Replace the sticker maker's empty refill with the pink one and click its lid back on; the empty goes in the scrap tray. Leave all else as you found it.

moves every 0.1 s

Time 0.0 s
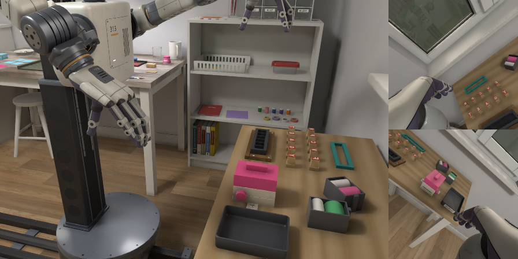C524 R463565395500600500596500473096t515488623i521606624m504606625r487607622l472604602e378472430 L548523476500600500404500527096t515512623i521394624m504394625r487393622l472396602e511499562

hold
B505500494
B517500480
B534500462
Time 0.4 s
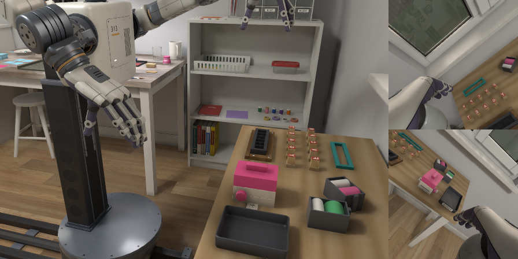C524 R460564393500600500595499470096t515488623i521606624m504606625r487607622l472604602e378472430 L548522471501600500405501531096t515512623i521394624m504394625r487393622l472396602e514499559

B549501446
B556503438
B556505437
B546506446
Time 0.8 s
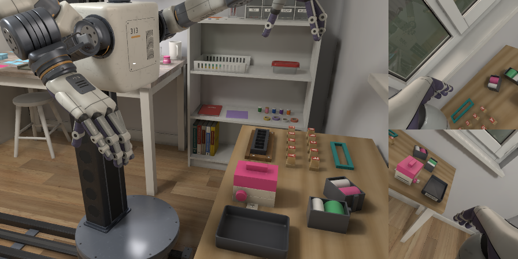C524 R458565379500600500589500454096t515488623i521606624m504606625r487607622l472604602e380472431 L558523441500600501411500546096t515512623i521394624m504394625r487393622l472396602e536499536

B533506461
B516503480
hold
hold
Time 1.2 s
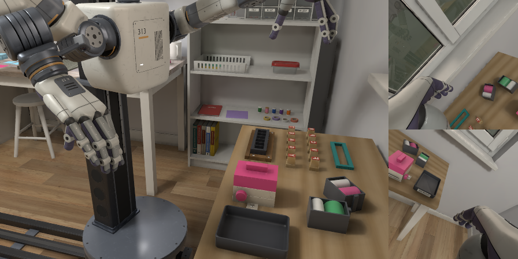C524 R455565376500600500586500449096t515488623i521606624m504606625r487607622l472604602e381472432 L558523433500600501414500551096t515512623i521394624m504394625r487393622l472396602e544499525

hold
hold
hold
hold
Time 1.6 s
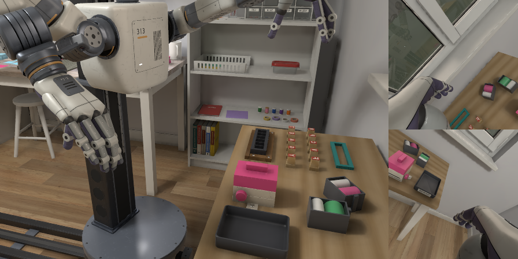C524 R455565377500600500586500449096t515488623i521606624m504606625r487607622l472604602e381472432 L558523434500600500414500551096t515512623i521394624m504394625r487393622l472396602e544499526

hold
hold
hold
L499501499500500501500
